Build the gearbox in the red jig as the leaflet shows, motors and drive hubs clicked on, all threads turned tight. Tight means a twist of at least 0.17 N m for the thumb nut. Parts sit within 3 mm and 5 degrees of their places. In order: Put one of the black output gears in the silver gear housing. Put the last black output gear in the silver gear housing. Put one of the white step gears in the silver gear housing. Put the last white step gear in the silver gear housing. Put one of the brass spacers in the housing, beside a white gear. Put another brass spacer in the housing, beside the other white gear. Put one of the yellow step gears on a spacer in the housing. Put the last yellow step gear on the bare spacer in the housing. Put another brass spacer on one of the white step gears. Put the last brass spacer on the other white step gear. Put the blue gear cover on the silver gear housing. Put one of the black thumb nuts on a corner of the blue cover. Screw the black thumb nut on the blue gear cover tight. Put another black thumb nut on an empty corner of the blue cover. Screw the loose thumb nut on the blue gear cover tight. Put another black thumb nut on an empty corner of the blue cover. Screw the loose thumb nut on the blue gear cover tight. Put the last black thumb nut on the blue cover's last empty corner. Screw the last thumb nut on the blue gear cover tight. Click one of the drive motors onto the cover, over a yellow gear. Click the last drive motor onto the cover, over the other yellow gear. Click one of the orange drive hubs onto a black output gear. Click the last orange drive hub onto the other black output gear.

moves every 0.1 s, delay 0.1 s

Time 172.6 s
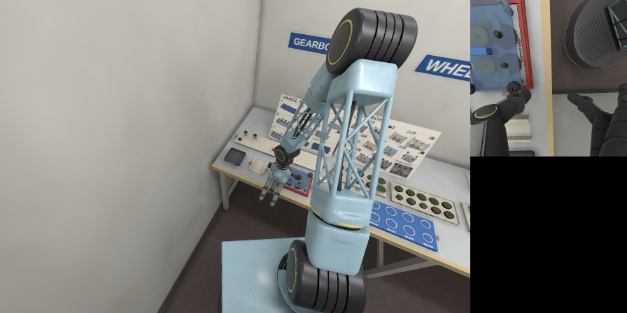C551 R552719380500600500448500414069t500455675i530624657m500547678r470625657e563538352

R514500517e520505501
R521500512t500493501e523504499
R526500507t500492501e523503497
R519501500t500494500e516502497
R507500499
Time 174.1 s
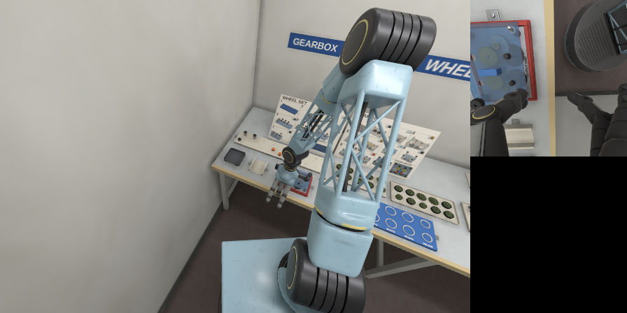C551 R561719377500600500448500414077t500447676i530624657m500547678r470625657e569538351

R476500512
R484500520
R495501523
R506501521t500496501
R514500518t500493501
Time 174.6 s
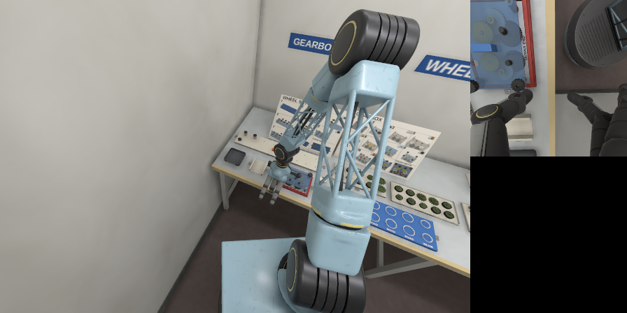C551 R552719382500600500449500414066t500458675i530624657m500547678r470625657e565539353

R522500509t500491501
R525500500t500490501
R522501487t500493501
R514500480
R505500476t500500501
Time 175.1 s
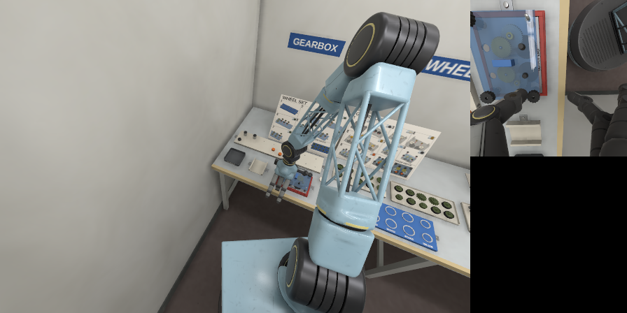C551 R561719384500600500449500414078t500446676i530624657m500547678r470625657e573540352

R498499476t500503500
R496500484t500504500
R498500494t500505499
hold
hold
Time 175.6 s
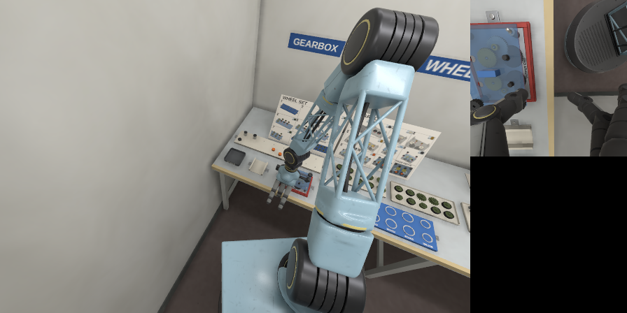C551 R562719376500600500449500414075t500449676i530624657m500547678r470625657e570538350

R500495500m500498498
R500491501t500504496m500495493
R501491509t500505494m500495492
R502494518t500505493m500496493
R503499527t500504493m500496493
